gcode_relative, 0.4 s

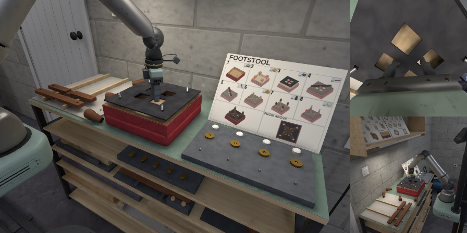R 529 -179 114, 0 0 -100, -71 -70 0, 62. Base. Camera -92 -617 457, 76 42 -51, 49 -87 2

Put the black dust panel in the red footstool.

G91 G1 X0.2 Y-0.2 Z-13.4 A0.0 B0.0 C0.0 S52.0
